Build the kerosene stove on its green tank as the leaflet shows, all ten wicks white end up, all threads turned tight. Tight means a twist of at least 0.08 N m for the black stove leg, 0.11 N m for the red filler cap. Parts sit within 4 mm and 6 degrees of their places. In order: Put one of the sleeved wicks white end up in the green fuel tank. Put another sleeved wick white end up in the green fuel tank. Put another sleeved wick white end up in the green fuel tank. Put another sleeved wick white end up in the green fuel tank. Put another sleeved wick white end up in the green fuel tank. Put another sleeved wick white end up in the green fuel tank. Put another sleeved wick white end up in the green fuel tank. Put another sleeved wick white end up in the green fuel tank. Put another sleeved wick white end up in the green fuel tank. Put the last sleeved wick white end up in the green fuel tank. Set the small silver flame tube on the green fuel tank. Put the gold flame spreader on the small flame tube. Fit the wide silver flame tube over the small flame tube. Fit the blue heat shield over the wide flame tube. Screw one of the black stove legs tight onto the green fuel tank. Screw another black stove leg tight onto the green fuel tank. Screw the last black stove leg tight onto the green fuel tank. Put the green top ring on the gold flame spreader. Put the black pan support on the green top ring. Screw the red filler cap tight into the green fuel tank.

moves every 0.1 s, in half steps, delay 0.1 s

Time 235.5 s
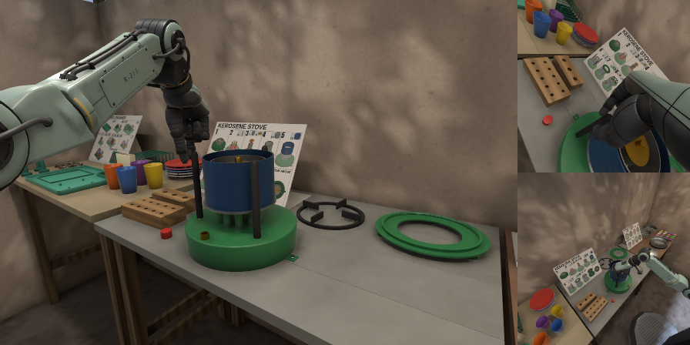C514 R458526424500600501513499599009t520537648i521578650m509552580r486549573e428503320

R530502496i499495499
R529502498i499492498
R518502516i500491498
R504500538i501492498
R492500535i500499500m500500502r500500501
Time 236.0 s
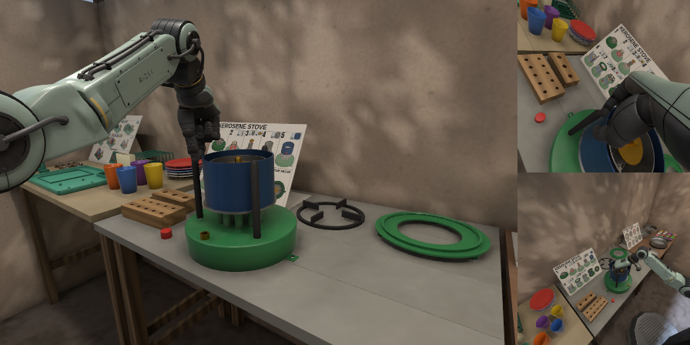C514 R465526425500600501513499599008t520537648i521575649m509552582r486549573e430502323

R487502518t500499500i500503501m500499504r500499504
R482502506i499504501m499500503
R478502505t504506500m499500502
R473502508t507507500m500501501
R472500507t508509499
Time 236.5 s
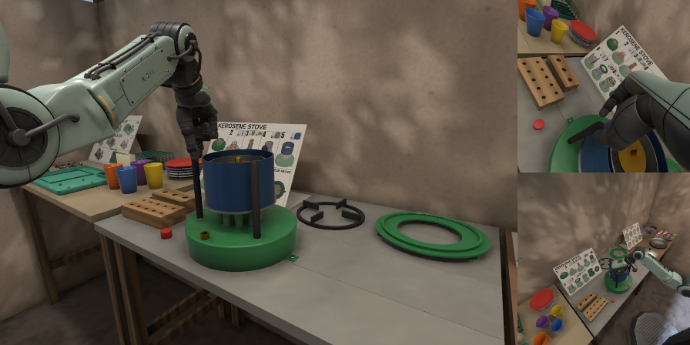C514 R462526430500600500513500599015t514530649i521576650m508552585r486548577e431502326

R480500478t507512498
R492500448
R508500458t499499500m500500502r500500501
R519498485t498496501r500500502
R524500499t497496501m499500502
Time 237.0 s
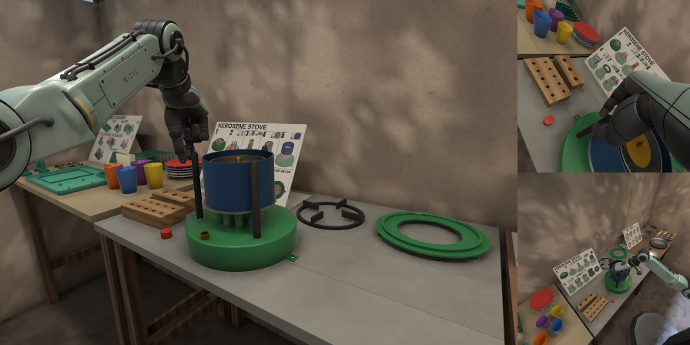C514 R458526424500600501513499599006t522539648i521577650m508553586r486548577e428503320

R530502499
R533502497
R530502499i499495499
R519500518i500493499
R503500539i500494499
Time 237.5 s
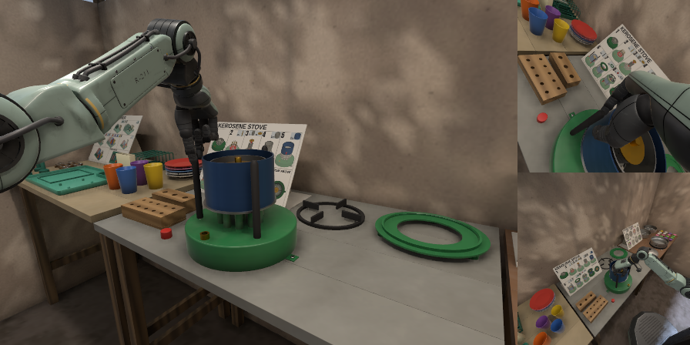C514 R463526424500600500513500599012t519536649i520581651m508553588r486548579e430503322

R490502536i500499500m500500501
R486502521i500501500r500500501
R482500506
R477500503t505506499i500501500
R473500508t508507499
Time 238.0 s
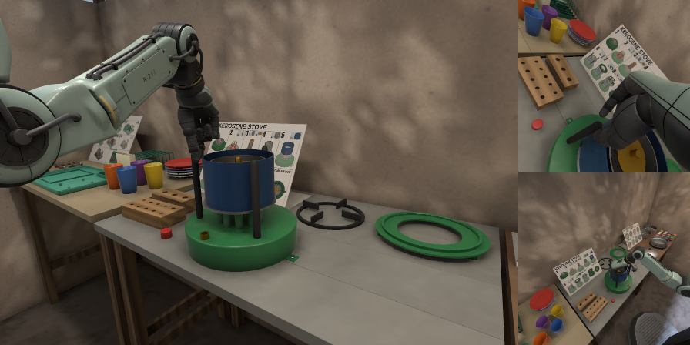C514 R463527430500600500514500599015t514530649i521576650m508553589r486548579e431502327

R473500508t509509499
R481500479t507511498
R492500448t502507499
R508498455t498499500
R519498482t497497501
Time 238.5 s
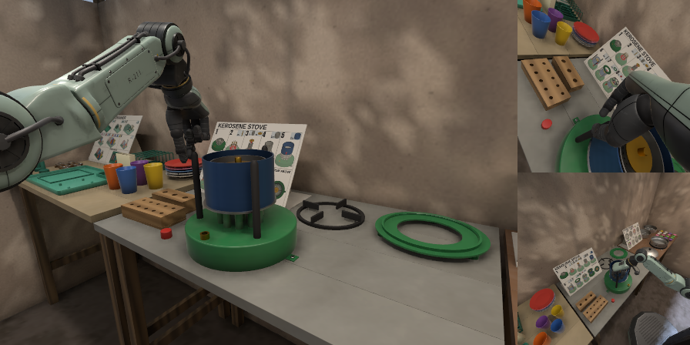C514 R457527427500600500513500599007t523539648i521576650m508553589r486548580e429503321

R523502500
R530502502
R534502498t499499500i498498500
R532502498
R518500516i499493499
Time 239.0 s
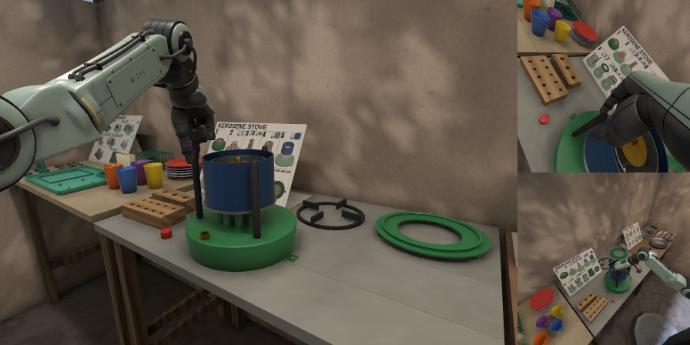C514 R462526424500600500513500599012t520536649i521582651m508553589r486548580e429503321

R503500539i500495499
R491502537i500499499
R486500521i500501500
R482500506
R477500503t505506499
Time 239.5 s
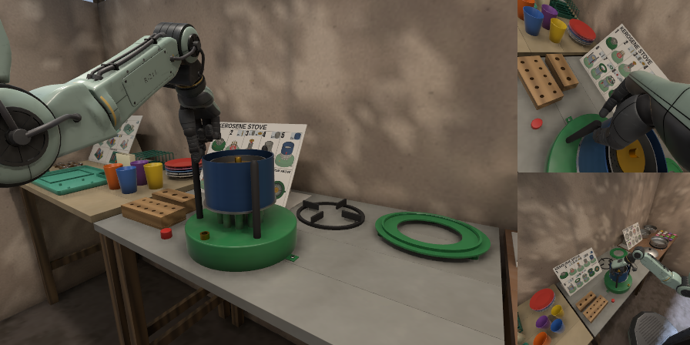C514 R464527430500600500513500599013t516531649i521575650m508553589r486548580e432502327

R472500507t508507499
R472500507t509508499
R479500481t508511499
R493500449t503507499
R508500455t499500500
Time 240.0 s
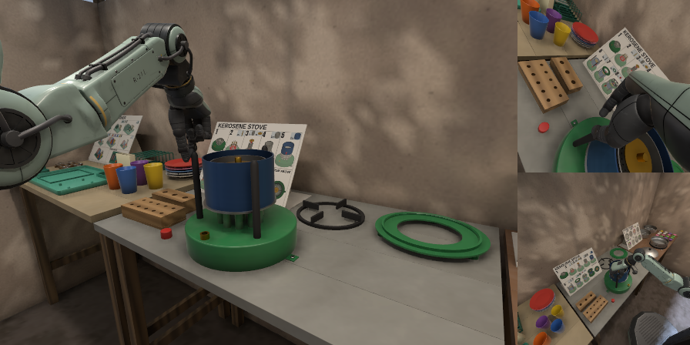C514 R457527429500600500513500599008t522537648i521576650m508553589r486548580e430502324

R519498482t497497501
R523500500
R530502502t498498500
R533502497
R529502498i498495499
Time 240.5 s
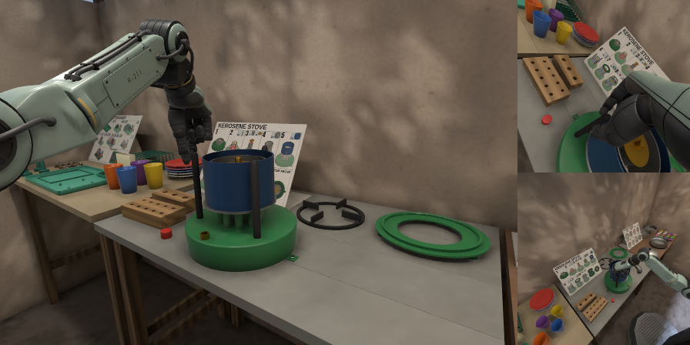C514 R460526424500600501513499599011t520536649i522581651m508553589r486548580e429503321

R516500518i499493498
R504500540i500494498
R493500536i500499499
R488500520i500502500
R482500506i500502501
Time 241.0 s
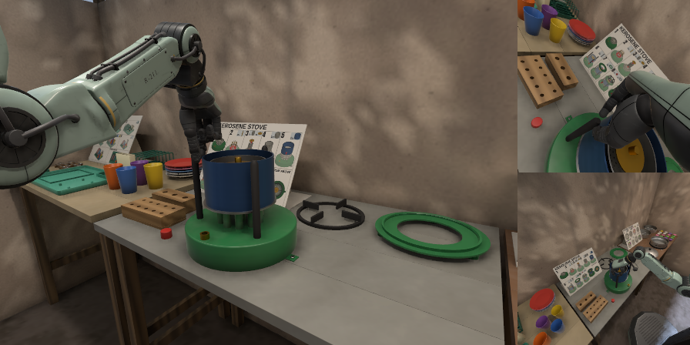C514 R464527429500600500513500599011t518533649i521574649m508553589r486548580e432502327

R477500503
R473502508t507507500
R473502514t508508499
R483500511t508511499
R495500504t504509498
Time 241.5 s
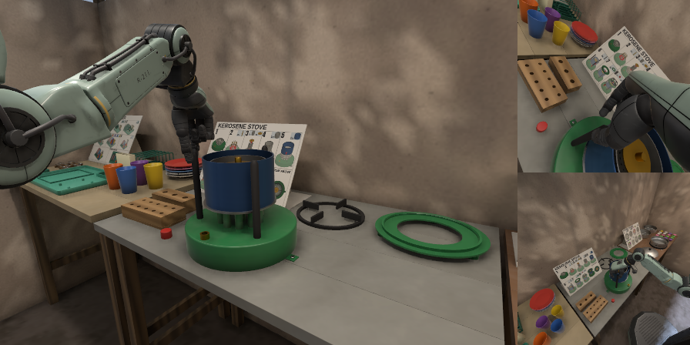C514 R458527431500600500513500599014t520532649i521577650m508553589r486548580e431502326

Rt499501500
Rt497497500
R499500493
R496500470
R495500445
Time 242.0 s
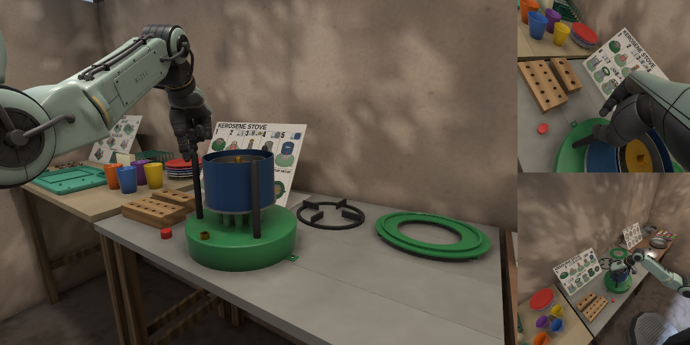C514 R458527431500600500514500599009t521537648i521577650m508553589r486548580e430502326

R505498458
R519498485
R524500501
R530502502
R533502500
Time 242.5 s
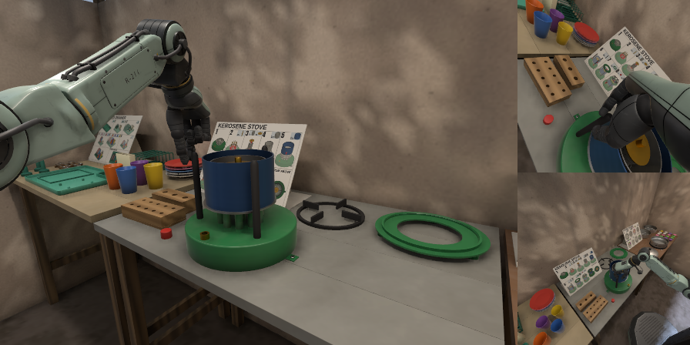C514 R459527424500600501513499599010t520536648i522577651m508553589r486548580e428503320

R532502498i498496499
R521500517i499493498
R505500539
R491500537i500499500
R485500520i500501500
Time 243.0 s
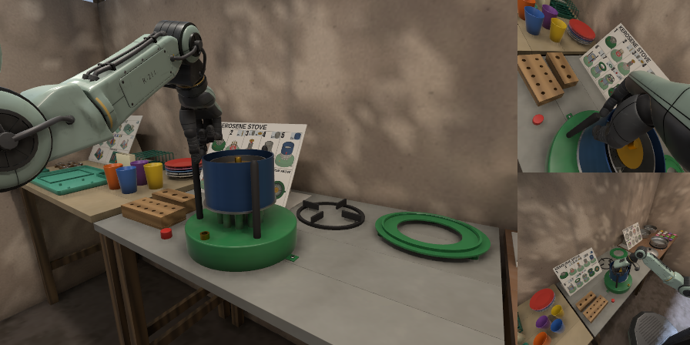C514 R465527428500600500514500599009t520536648i521576649m508553589r486548580e431502325

R482500506
R478500505t505506500i500501500
R473502508t507507500
R472502507t508509500
R478500479t507511499
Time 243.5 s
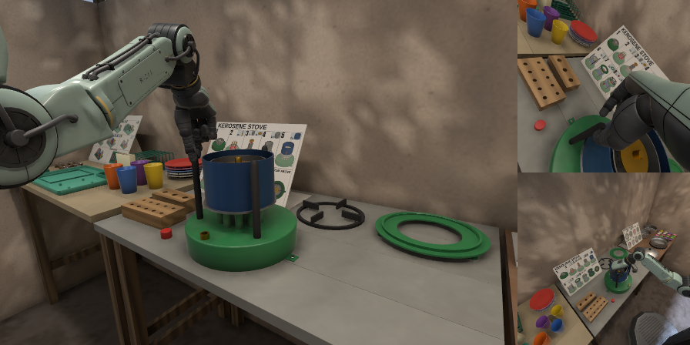C514 R461527430500600500513500599016t515529649i521576650m508553589r486548580e431502326

R490500449t503508498
R506500457t499500499
R519498482t497497500
R524500499
R530502502i499498500
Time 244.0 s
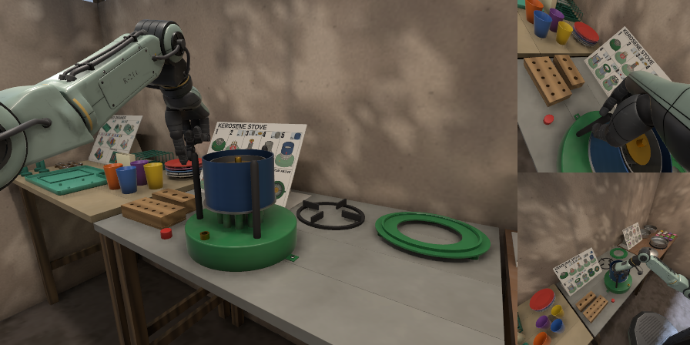C514 R458527423500600501513499599008t521538648i522579650m508553589r486548580e428503319

R533500500t499499500
R530500499i498495499
R519500518i499492498
R505500539
R491502537i500499500
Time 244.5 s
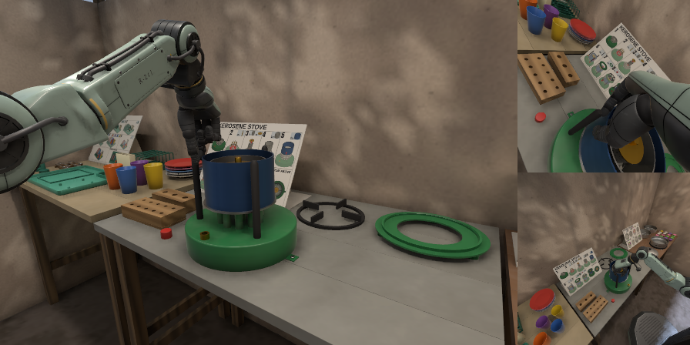C514 R465527425500600500514500599009t519536648i521577650m508553589r486548580e430502323

R485502520i500501500
R482500506i500502501
R477500503t506505500
R472502507t508506500
R472502507t510508500
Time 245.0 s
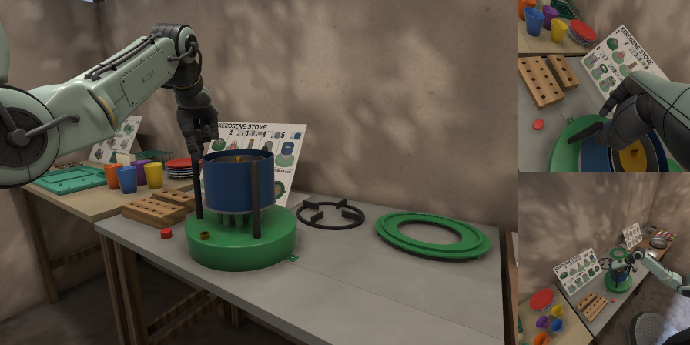C514 R462527430500600500514500599015t513530649i521577650m508553589r486548580e431502326

R478500479t508511499
R490500449t504508499
R508498455t499500500
R519498482t497497500
R523500500t496496500
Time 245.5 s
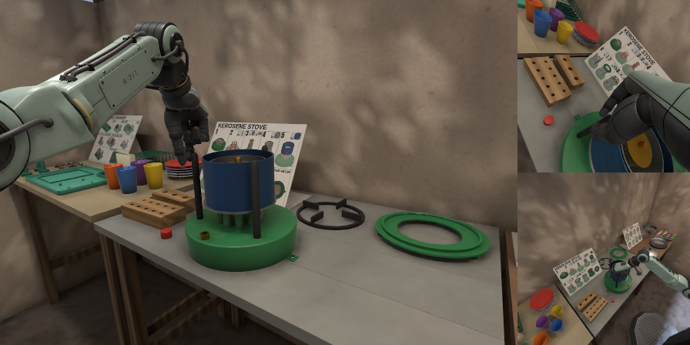C514 R458527423500600501513499599007t523539649i521578651m508553589r486548580e428503319

R530502502i499497499
R533502500t499499500
R530502499i499494498
R518500516i499493498
R504500538i500494498
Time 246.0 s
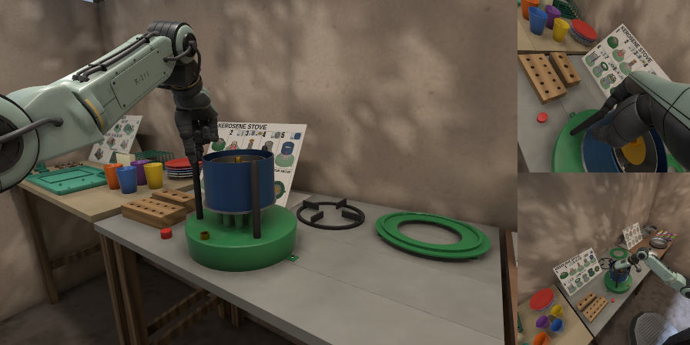C514 R464527424500600500513500599011t520535649i521579651m508553589r486548580e429503322

R491500537i500499500
R486500521i500501501
R482500506i500502501
R477500503t505506499
R473500508t507507499
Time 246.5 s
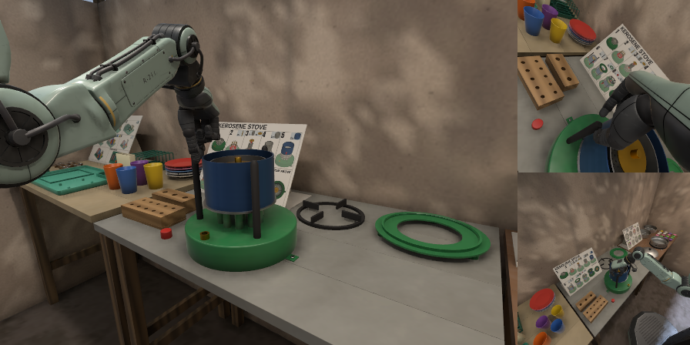C514 R463527430500600500514500599015t514530649i521576650m508553589r486548580e431502326

R472500507t508509499
R478500479t507511499
R492500448t503509499
R508500455t499500500
R519498482t497497500
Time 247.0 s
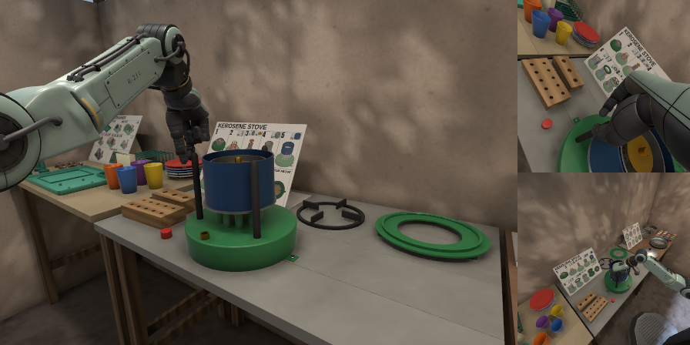C514 R457527427500600500513500599007t522538648i521576650m508553589r486548580e428503320

R523500500
R530502502t499497500
R536500500
R537500501
R538500519
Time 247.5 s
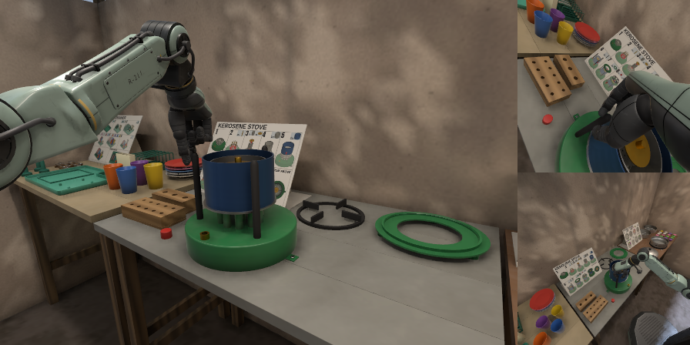C514 R459527424499600500512500599009t520536648i524576650m508553589r486548580e429503321

R534502537i496499499
R506502533
R482500519
R472498507i500500501
R471498505t503503500
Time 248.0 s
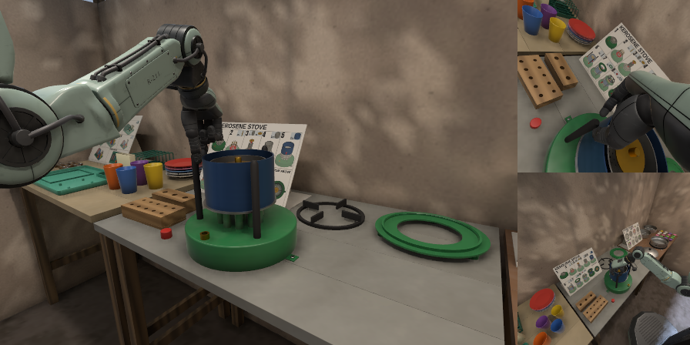C514 R465527430500600500514500599012t518533649i521577650m508553589r486548580e432502327

R472500507t508505500
R476500509500498500500t510508500
R499498493500486500500t509511499i500500499
R520496474500472500500t505510499
R521496475501464502500t501506499
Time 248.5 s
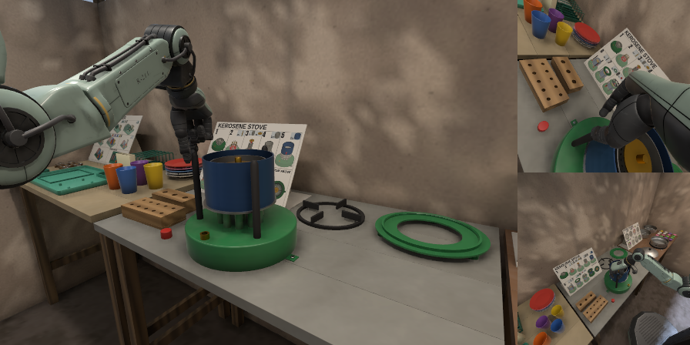C514 R459527430501600500509500600010t523535649i521576651m508553589r486548580e431502326

R511496489501462502500t498503499
R503500500500462500500t497501499
R498502504500466500500t497498500
R498500501500480500500t496496500
hold
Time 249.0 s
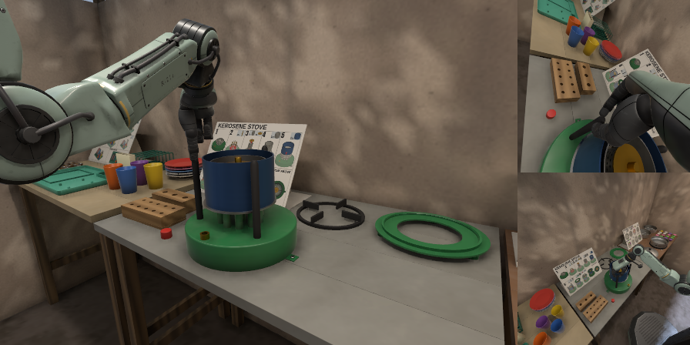C514 R462527427500600501475499597007t522539648i521576650m508553589r486548580e434502329

R502498499t498497500
hold
Rt500500501
hold
R500502503
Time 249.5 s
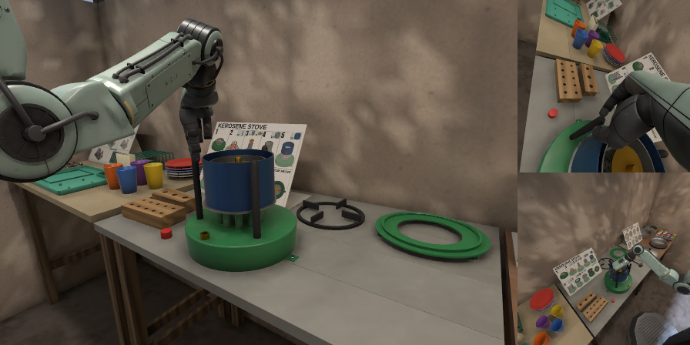C514 R462526427500600501472499596010t519535648i521576650m508553589r486548580e435501330

hold
hold
hold
R498500501
hold
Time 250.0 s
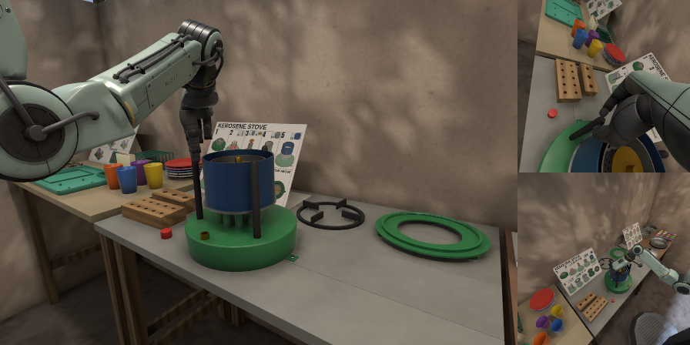C514 R462527427500600501472499596009t519536649i521576650m508553589r486548580e435501330

Rt500505500i500498501
Rt500506500i500497501
Rt500506500i500495500
Rt500500499i501493499
Ri501493500
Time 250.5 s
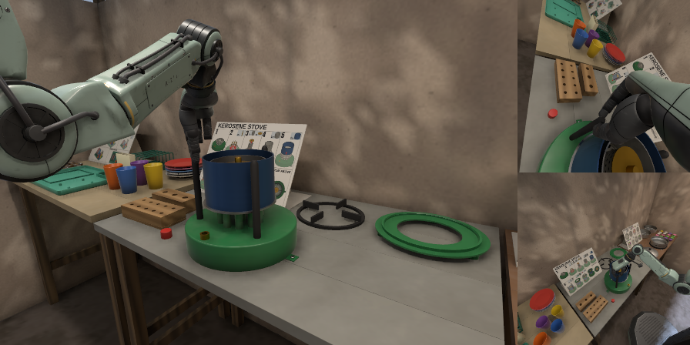C514 R462527427500600501472499596004t519539650i521573651m508553589r486548580e435501330

Rt501507498i501496499
Rt501517496i501490496m500500497r500500497
Rt502525493i503483493m500500496r500500496
R499498498498508501500t503526492i504480492
R497498500498522501500t503524492m500500496r500500497
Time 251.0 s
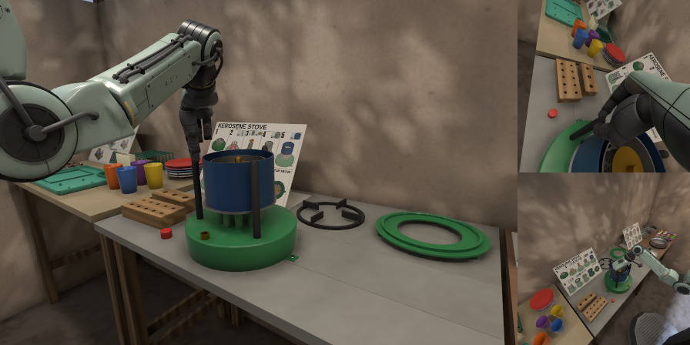C514 R462527427500600500473500596002t519541649i522571650m508553586r486548576e435501330

R497498500499530498500m500500496r500500497
R497498500499532498500r500500497
R497498500500534500500m500500496r500501497
R500498500500534500500t505523492r500501497
R500498500500534500500t507523492m500500496r500501497
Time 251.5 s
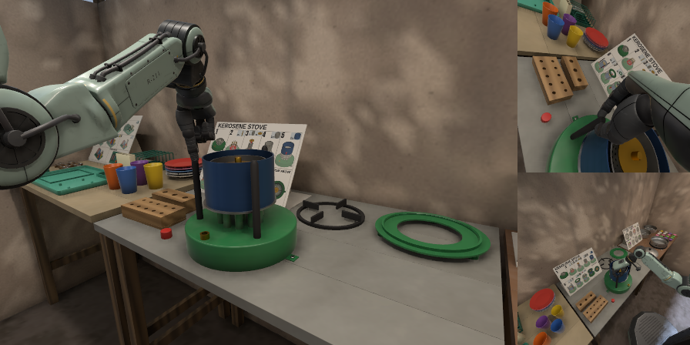C514 R461527427500600499502501600001t516541649i524570650m508553580r486549572e432502326

R500498500502534499500
R500496500502534499500t509523492i501480492m500501497r500501498
R500496500500534500500
R500498500500534500500t512523492r500501498
R502498499499534498500
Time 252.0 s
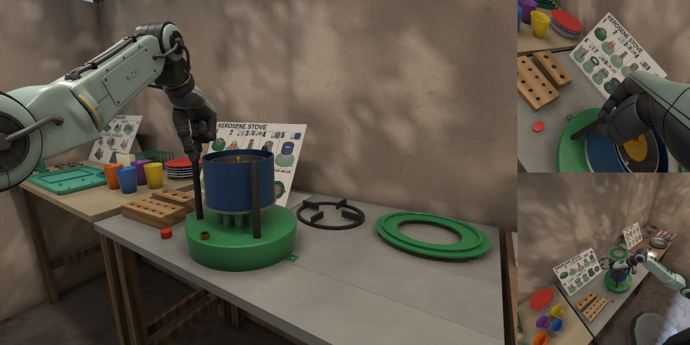C514 R461527427499600500531501595001t514542648i522570650m508554576r486550569e429503323

R502496499499534498500
R502496499499534498500t514523492r500501500
R502496499502526499500
R499496498502512499500
R497498500
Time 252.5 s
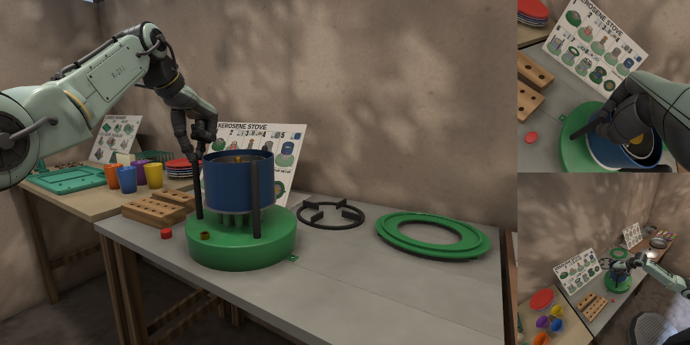C514 R462527427500600500558500581001t515541648i522570650m508554576r486552568e428503323

Rt514523492i503481493
hold
Rt507512497i501490497
R497496500498498501500t499500500i500499500
R497496500498494501500t500499500i500501500
R498498501500486500500
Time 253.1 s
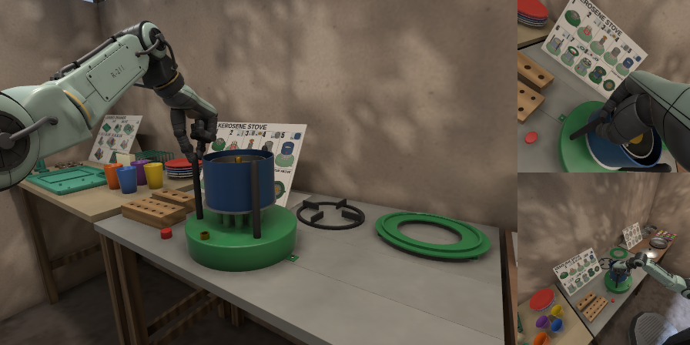C514 R462527427500600500557500582003t514540649i521571650m508554576r486552568e428503323

R500500500500478500500t501500499i500500499
R499500498500472500500t501500500
R500500500500466500500t501495500i499504500m500500501r500500501
R500500500500464500500t503493500i499507500m500501504r500498505
R500500500500464500500t504496500m500500506r500497508
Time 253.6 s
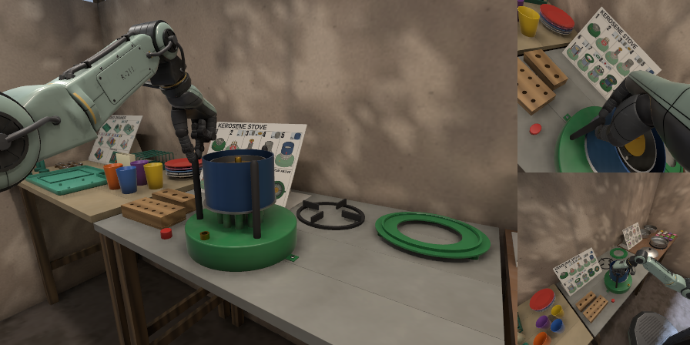C514 R461526427500600500535500594008t515537649i521574650m508554577r486552568e429503322

R500500500498466501500i500502500m500498509r500497508
R500500500500466503500t502501500m500498507r500499506
R500500500501464502500m500501504r500500504
R500500500500464500500m500500503
R500500500500466500500m500500503
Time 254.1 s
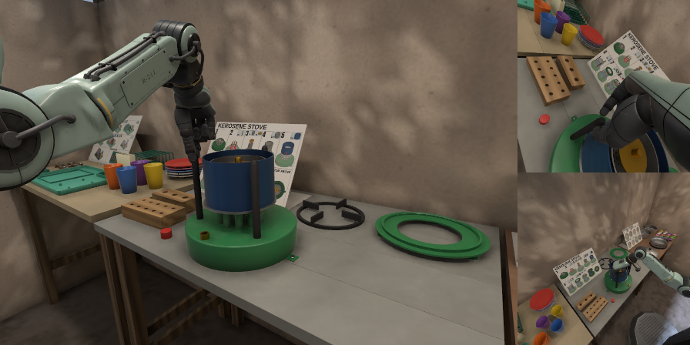C514 R461526427500600500501500600012t519534649i521578650m508553586r486548579e431502325

R500500500500474500500m500500502r500500501
Rm500500502
R500500500498496501500m500500501
hold
hold
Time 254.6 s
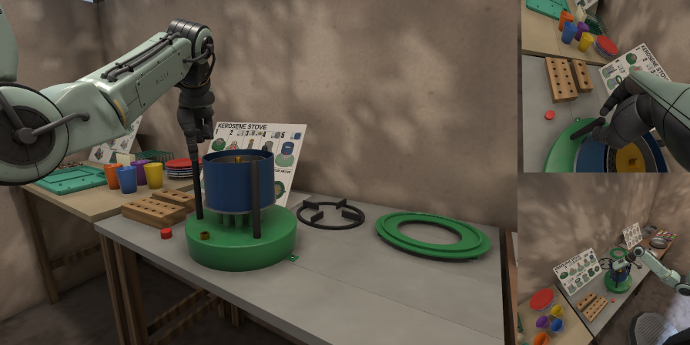C514 R461527427500600499485501599012t519534649i521578650m508552589r486548580e433502328

Rt501503500i500497500
Rt500505500i500496500
Rt500504500i500495500
Rt500504500i500495500
Rt500499500i500495500
Ri500497500
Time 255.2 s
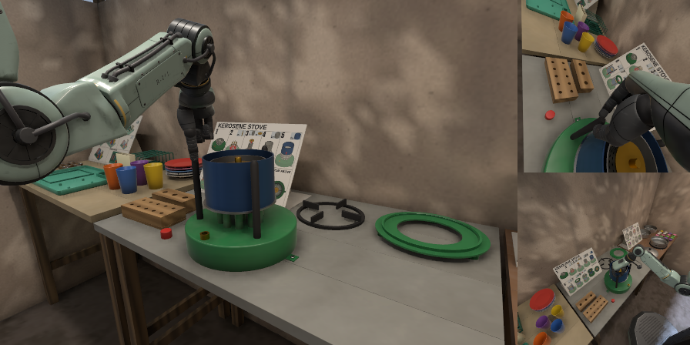C514 R461527427500600499485501599005t519539649i521573650m508552589r486548580e433502328

Rt501508498i501492498m500500499r500500499
Rt502518495i503484494m500500496r500500496
Rt503524492i504478491
Rm500500496r500500496
R500500500500508500500t502523492i504478491m500500496r500500497
R502500499501522502500m500500496r500500497
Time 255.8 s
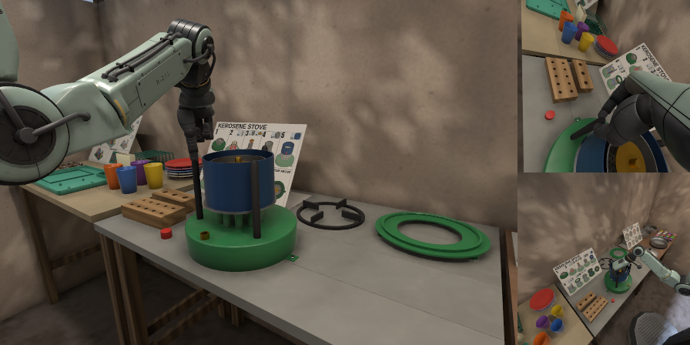C514 R461527427500600499485501599002t520540648i522570650m508553585r486548576e433502328

R500500497503532500500m500500496r500501497
R500500500502534499500
R500500500500532500500t504523492m500500496r500501497
R502500499500532500500
R502500499499534498500t506523492m500500497r500501497
